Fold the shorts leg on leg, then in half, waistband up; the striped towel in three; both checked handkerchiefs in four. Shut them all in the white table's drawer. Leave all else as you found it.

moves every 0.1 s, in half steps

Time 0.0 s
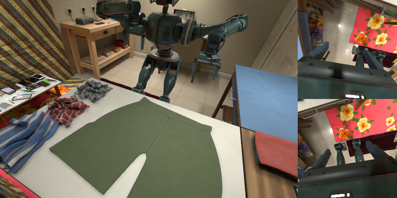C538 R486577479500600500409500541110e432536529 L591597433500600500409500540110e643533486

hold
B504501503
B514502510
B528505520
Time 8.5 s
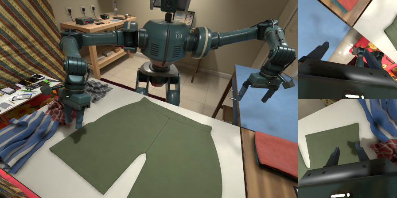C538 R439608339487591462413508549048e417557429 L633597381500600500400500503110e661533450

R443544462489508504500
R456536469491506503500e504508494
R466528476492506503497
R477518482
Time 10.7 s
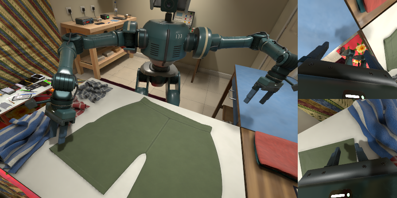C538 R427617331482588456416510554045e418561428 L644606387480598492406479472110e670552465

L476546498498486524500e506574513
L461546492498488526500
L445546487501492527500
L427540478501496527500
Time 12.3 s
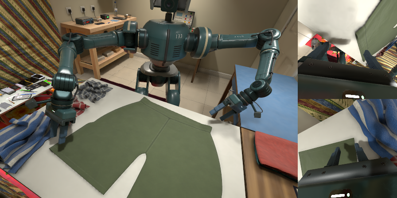C538 R427617331482588456416510554045e418561428 L598621376440580498423442472110e658541436

R500500500 L503498503499502498500
L504490505
L505474509498504494500
L508462512497508492493
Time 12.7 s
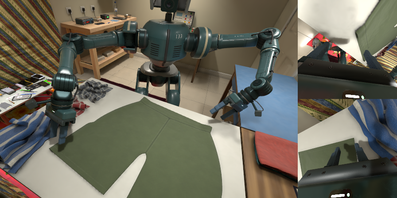C538 R427617331482588456416510554045e418561428 L599619377442581499422444473110e659540438

L511452513496512487500
L513444513496514482487
L512440511497516478500
L514438510496518476489
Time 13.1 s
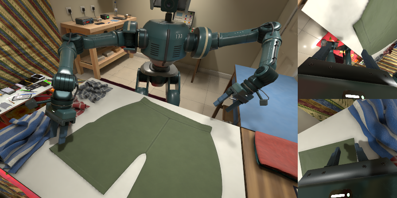C538 R427617331482588456416510554045e418561428 L601608379452588501414453482094e658533442

L513438508494520475500
L513438508494520475488
L513440506495518474500
L515442506496518476488
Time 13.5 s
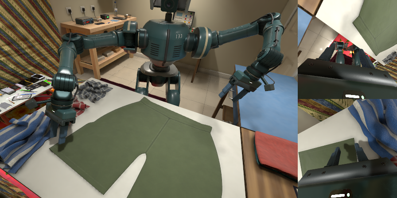C538 R427617331482588456416510554045e418561428 L604595381469595503405469497073e654524444

L514442504496518476500
L515442501494520477489
L513442500494520477500
L515446499494518477493
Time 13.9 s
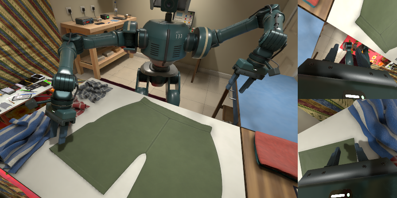C538 R427617331482588456416510554045e418561428 L607583381486599502402486511053e650517445

L512456498495514479500
L509464497497512484500
L506476498498508488500
L504486499499506492500
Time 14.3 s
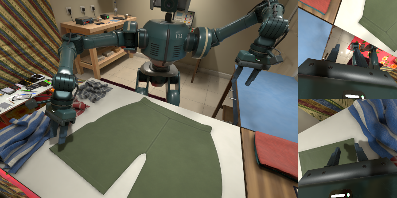C538 R427617331482588456416510554045e418561428 L609575380497600500402497519047e646512446

L502494499
L500498500500500500497e506506498
L500502500501500502497
L500502500
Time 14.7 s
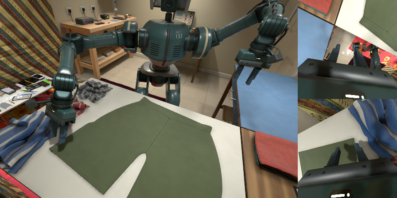C538 R427617331482588456416510554045e418560428 L610574380500600500402500521044e646512446

L500500500500500500500
hold
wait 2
L502500499
L504498501
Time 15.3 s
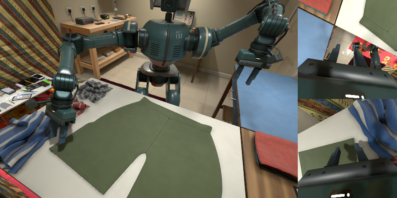C538 R427617331482588456416510554045e418561428 L610574380500600500402500521044e646512446

L511498502500498500500
L516496505497496499500
L523494507497496499500
L531490511498494501500e513502525
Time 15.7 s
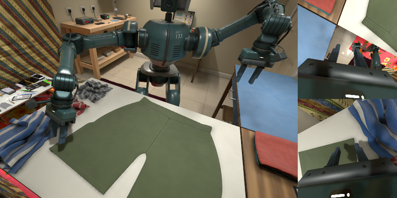C538 R427617331482588456416510554045e418561428 L613573381500600499402500519044e648513448

L539490514498494501500e515504531
L544492517498492501500e520508535
L547494520496492501500e524514538
L550494523496492501500e527518542
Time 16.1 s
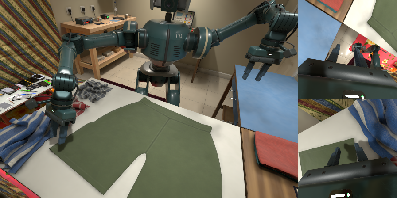C538 R427617331482588456416510554045e418561428 L622571385499600497401500514044e652515455

L551496527497492503500e527522543
L552498529499492504500e529528543
L551504531497492505500e529534543
L547510533497494505500e529540543
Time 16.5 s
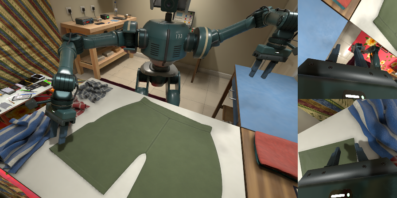C538 R427617331482588456416510554045e418561428 L633571391496600494400496508044e659521464

L541514533498496507500e529544541
L534520531499498509500e529552535
L527526529501500510500
L520530527501504510500
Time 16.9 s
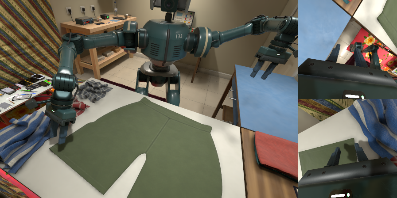C538 R427617331482588456416510554045e418561428 L640576398489599494401489507044e665532472

L510532522499506511500e522564516
L499534515499510511500e522570507
L486538509500512513500e518576492
L472540499501514515500e515576482
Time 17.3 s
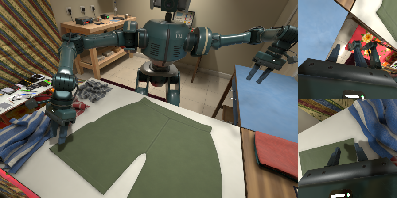C538 R427617331482588456416510554045e418560428 L638583400480598494403481514044e669546474

L452540483498512520500e512582462
L426536464499510528500
L401530451502508531500e495588417
L383524449505508532500e482578405
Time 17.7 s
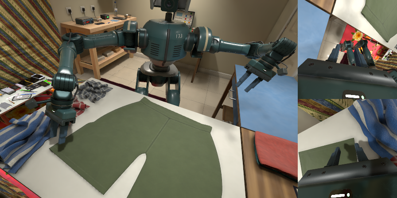C538 R427617331482588456416510554045e418560428 L625590394463593496409465520044e670564462

L371510451505512528500e472560398
L363500458506514523500e461544393
L357490464506516517500e452526390
L354484475508518512500e444510390
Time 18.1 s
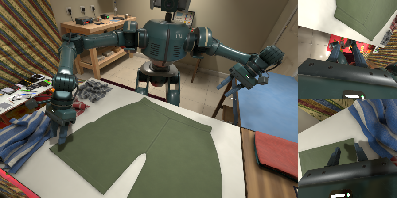C538 R427617331482588456416510554045e418561428 L596590385449586505418449527044e662574440

L356478486506518506500e437494395
L358474498504520501500e430482399
L363474508503520495500e424468406
L371476518502518489500e418456414
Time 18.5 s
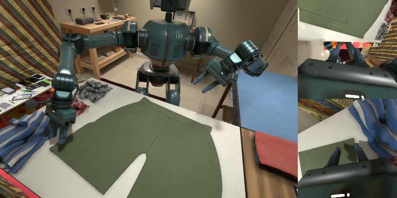C538 R427617331482588456416510554045e418561428 L564585384451586517423449538044e648571419

L380480526499516484500e415444423
L390484531495516480500e416438438
L403488533495514479500e415438449
L415492535492512477500e417432461
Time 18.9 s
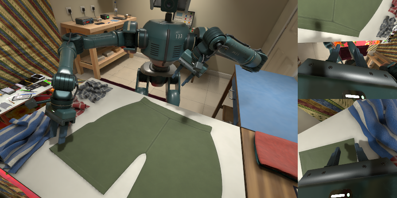C538 R427617331482588456416510554045e418560428 L544582390464591519421460546044e630558405

L426502536492508475500e418432471
L436504534490506476500e421434480
L447506531488504477500e427438489
L457510527486504477500e431442496
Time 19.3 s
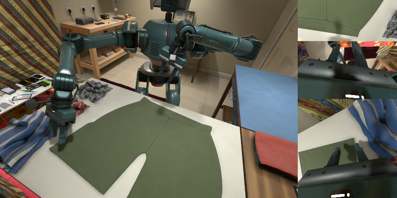C538 R427617331482588456416510554045e418560428 L530583397482598513418478553044e613544400

L463512523486502477500e433444502
L470512518487502479500e439450506
L477512514487500481500e446456508
L483512512488500483500e455464509
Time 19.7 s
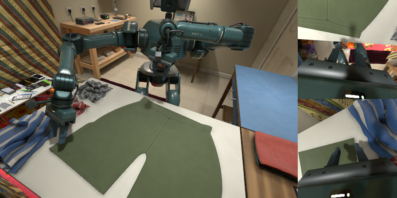C538 R427617331482588456416510554045e418561428 L524585401498600504417496555044e600534401

L486510509489498485500e461468511
L489508506490498489500e468474511
L493506504491500492500e477480508
L497504503494500494500e485486505
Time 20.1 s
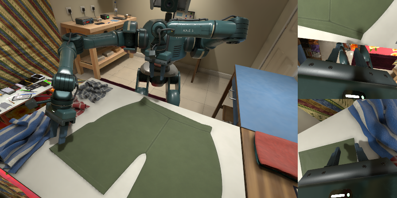C538 R427617331482588456416510554045e418560428 L521587403507600495417509554044e593528403

hold
hold
L500500500
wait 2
L496508501
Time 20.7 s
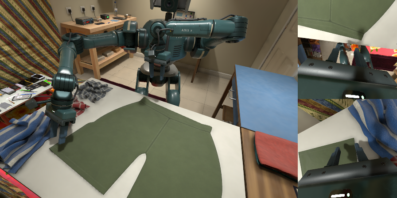C538 R427617331482588456416510554045e418560428 L521587403508599495416510554044e592527403

L494516502
L489530506
L484540508
L480550509
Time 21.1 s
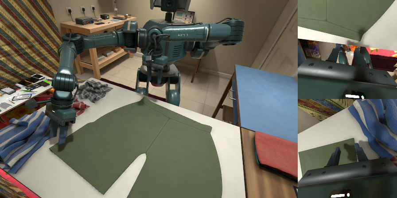C538 R427617331482588456416510554045e418560428 L518594404509599495416510554044e589530402

L477554508499500498500
L478556510
L478556510e472518497
L478558510
